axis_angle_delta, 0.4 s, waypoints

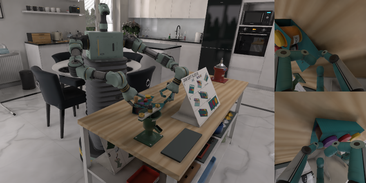R 580 56 69, -2 59 -81, -41 73 55, 10, tips 0 1 146, 16 10 108, -17 10 108. L 524 299 31, -7 -46 -88, -32 85 -42, 9, tips 0 0 147, 16 -10 108, -16 -10 109. Base. Camera 1528 -417 566, -84 41 -36, 43 90 3

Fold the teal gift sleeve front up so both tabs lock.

right position: -0.1 0.1 -1.3; rotation: -0.47 0.60 -0.65 0.9; gripper: 2.5; thumb: 0.0 -2.5 0.9; index: 0.0 0.0 0.0; middle: 0.0 0.0 0.0
left position: 0.1 -0.6 0.4; rotation: -0.63 -0.06 -0.77 0.9; gripper: 1.7; thumb: 0.0 -1.2 -0.7; index: -0.1 0.1 0.0; middle: 0.1 0.0 0.0
base: 0.0 0.0 0.0
